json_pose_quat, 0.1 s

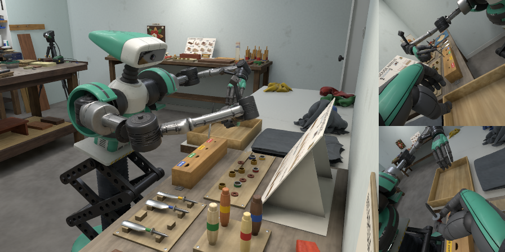R 456 20 172, -90 5 -43, 12 98 -15, 0, tips 16 35 124, 16 54 126, 6 44 70, -10 40 63, -22 40 57. L 428 291 150, 3 -34 -94, -8 94 -34, 34, tips 15 -22 125, 21 -71 125, 4 -71 126, -12 -72 122, -27 -74 109. Base. Camera 901 -1038 524, -43 84 -32, 89 45 0
{"right": {"position": [0.456, 0.020, 0.172], "rotation": [0.531, -0.092, -0.842, 0.029], "gripper": 0.000, "thumb": [0.016, 0.035, 0.124], "index": [0.016, 0.054, 0.126], "middle": [0.006, 0.044, 0.070], "ring": [-0.010, 0.040, 0.063], "little": [-0.022, 0.040, 0.057]}, "left": {"position": [0.428, 0.291, 0.150], "rotation": [0.006, -0.043, 0.984, -0.173], "gripper": 0.034, "thumb": [0.015, -0.022, 0.125], "index": [0.021, -0.071, 0.125], "middle": [0.004, -0.071, 0.126], "ring": [-0.012, -0.072, 0.122], "little": [-0.027, -0.074, 0.109]}, "base": [0.000, 0.000, 0.000]}

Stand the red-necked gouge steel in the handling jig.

{"right": {"position": [0.453, 0.058, 0.160], "rotation": [0.537, -0.007, -0.843, 0.017], "thumb": [0.016, 0.037, 0.123], "index": [0.017, 0.051, 0.125], "middle": [0.006, 0.044, 0.071], "little": [-0.021, 0.040, 0.057]}, "left": {"position": [0.427, 0.291, 0.150], "rotation": [0.006, -0.043, 0.984, -0.174], "index": [0.021, -0.072, 0.125], "little": [-0.027, -0.075, 0.109]}}
